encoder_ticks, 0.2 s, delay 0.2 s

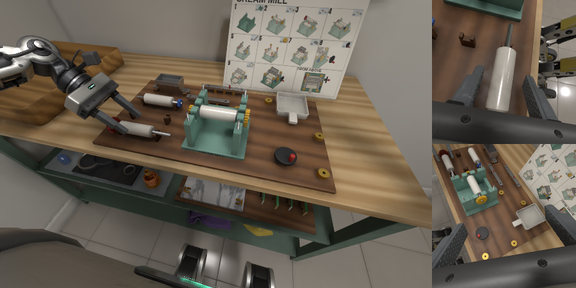R joints 90 56 -39 108 -72 88 -18, 420 -174 1146, 40 64 -66, 91 -31 26, 110. L joints 66 84 -71 97 -49 77 -83, 384 324 865, 0 -70 -72, -100 0 0, 56. Torso joints 299. Base. Head 14 50. Camera 115 19 1168, 62 16 -77, 24 -97 0
3067,2688,1602,3275,1230,3053,1839,110,2800,3000,1241,3156,1487,2929,1102,56,299,0,0,2048,2208,2616

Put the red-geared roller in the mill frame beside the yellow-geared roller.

3067,2688,1602,3276,1230,3053,1839,110,2777,2994,1229,3161,1480,2896,1088,56,299,0,0,2048,2207,2616
